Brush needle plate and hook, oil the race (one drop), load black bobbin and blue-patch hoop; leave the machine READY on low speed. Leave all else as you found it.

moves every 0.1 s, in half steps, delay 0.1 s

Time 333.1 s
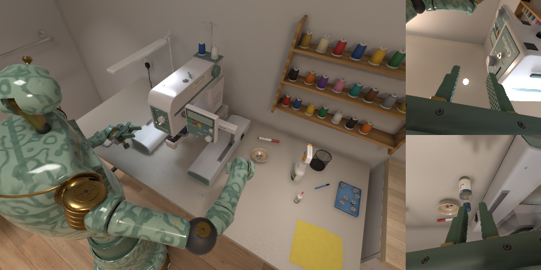C547 R540707382507586550401500515020e496647296 L420680422583458464540500592044e314704401

hold
R500500500
B500499502
B501494506
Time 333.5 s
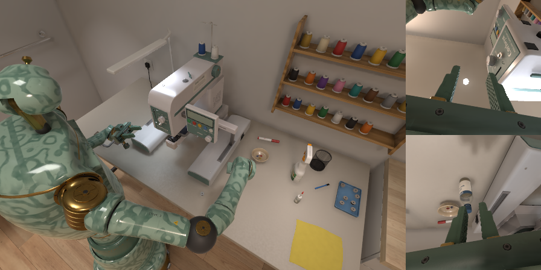C547 R540707383507586550401500515020e497648296 L420680422583458464540500592044e314704401

B502487513
B503481520
B505475526
B506469532
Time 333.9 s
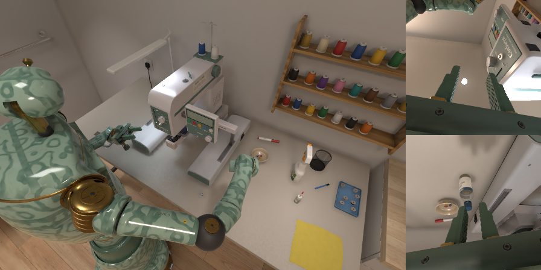C547 R544707387504586550400500509020e506648298 L422680420585458469534500594044e318704392

B507463538
B508458543
B509454548
B510451552
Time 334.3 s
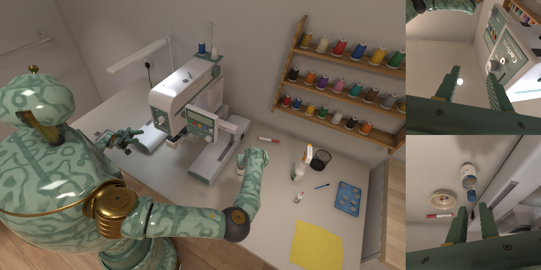C547 R552707397498586550400500496020e526648304 L427680414589458480522500598044e327704373

B511447555
B512445558
B512443561
B512441562
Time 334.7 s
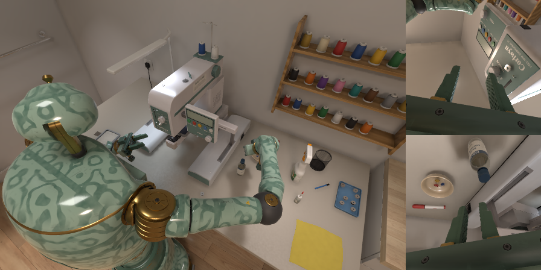C547 R560707414489586549402500478020e551648318 L434680408591458497504500600044e343704350

B513441562
B513441561
B512443560
B512444559
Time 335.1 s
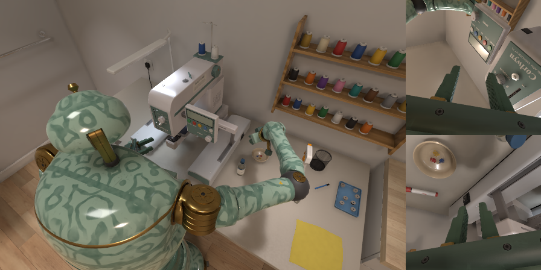C547 R567708435478586546409500458020e576648337 L445680402589458516482500598044e365704329

B511446556
B510449553
B510453549
B509457545
